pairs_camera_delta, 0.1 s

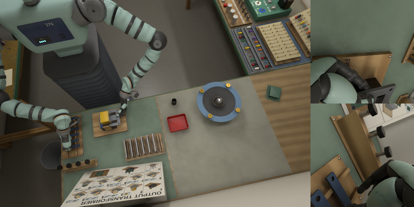R -477 235 1072, -27 45 85, 21 89 -40, 12, tips 13 22 105, 12 56 105, 6 36 62. L -211 73 1103, -44 82 -37, -1 -42 -91, 1, tips 12 -32 104, 17 -45 105, 3 -46 106. Base. Camera 1097, -7 -37 -93

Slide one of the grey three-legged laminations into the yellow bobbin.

R: position x=+0 y=+0 z=+0 grip=-1 thumb thumb_x=+0 thumb_y=+0 thumb_z=+0 index index_x=+0 index_y=+0 index_z=+0 middle middle_x=-1 middle_y=+0 middle_z=+0 | L: position x=-8 y=+1 z=+1 rotation rx=+0.0 ry=+0.0 rz=+0.1 grip=-1 thumb thumb_x=+2 thumb_y=-13 thumb_z=-5 index index_x=+0 index_y=+9 index_z=-4 middle middle_x=+0 middle_y=+5 middle_z=-2 | base forward=+0 left=+0 turn_left=+0.0
